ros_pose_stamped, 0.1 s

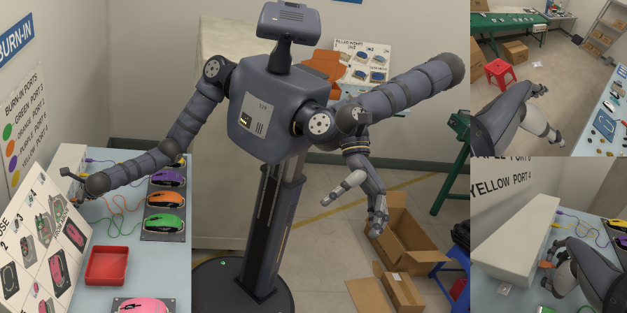R 557 -348 32, 33 -30 -89, -66 -75 1, 5, tips 17 33 106, 22 59 109, 6 45 63, -10 43 56, -22 42 51. L 338 487 466, 74 11 -66, 35 -90 24, 96, tips 15 12 123, 21 -106 124, 4 -106 125, -13 -107 122, -28 -104 102. Base. Camera 1020 749 991, -63 -56 -53, -72 68 14
right_pose: {position: {x: 0.5571, y: -0.3480, z: 0.0321}, orientation: {x: 0.911, y: -0.343, z: 0.214, w: 0.084}}
right_gripper: {position: 0.0046}
right_thumb: {thumb_x: 0.0170, thumb_y: 0.0328, thumb_z: 0.1062}
right_index: {index_x: 0.0224, index_y: 0.0593, index_z: 0.1087}
right_middle: {middle_x: 0.0065, middle_y: 0.0454, middle_z: 0.0629}
right_ring: {ring_x: -0.0102, ring_y: 0.0432, ring_z: 0.0558}
right_little: {little_x: -0.0219, little_y: 0.0417, little_z: 0.0508}
left_pose: {position: {x: 0.3377, y: 0.4868, z: 0.4657}, orientation: {x: 0.886, y: 0.216, z: 0.409, w: 0.036}}
left_gripper: {position: 0.0960}
left_thumb: {thumb_x: 0.0150, thumb_y: 0.0120, thumb_z: 0.1231}
left_index: {index_x: 0.0211, index_y: -0.1056, index_z: 0.1242}
left_middle: {middle_x: 0.0040, middle_y: -0.1062, middle_z: 0.1253}
left_ring: {ring_x: -0.0126, ring_y: -0.1069, ring_z: 0.1215}
left_little: {little_x: -0.0282, little_y: -0.1044, little_z: 0.1022}
base: {forward: 0.0000, left: 0.0000, turn_left: 0.000}

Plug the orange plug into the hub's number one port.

right_pose: {position: {x: 0.5604, y: -0.3494, z: 0.0320}, orientation: {x: 0.908, y: -0.350, z: 0.214, w: 0.086}}
right_gripper: {position: 0.0000}
right_thumb: {thumb_x: 0.0200, thumb_y: 0.0498, thumb_z: 0.0972}
right_index: {index_x: 0.0224, index_y: 0.0413, index_z: 0.0967}
right_middle: {middle_x: 0.0065, middle_y: 0.0454, middle_z: 0.0630}
right_ring: {ring_x: -0.0107, ring_y: 0.0436, ring_z: 0.0551}
right_little: {little_x: -0.0213, little_y: 0.0412, little_z: 0.0515}
left_pose: {position: {x: 0.3385, y: 0.4868, z: 0.4655}, orientation: {x: 0.886, y: 0.216, z: 0.409, w: 0.035}}
base: {forward: 0.0001, left: 0.0000, turn_left: 0.000}
